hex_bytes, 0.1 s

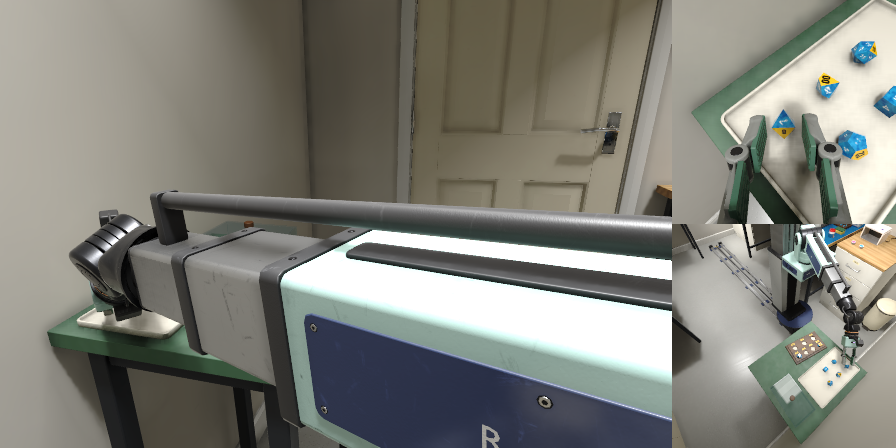R -346 303 557, -43 61 66, 83 0 55, 33. Base. Camera 337, -1 31 95, 100 2 0

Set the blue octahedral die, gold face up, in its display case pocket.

7FC80181A800800800A8D800800800
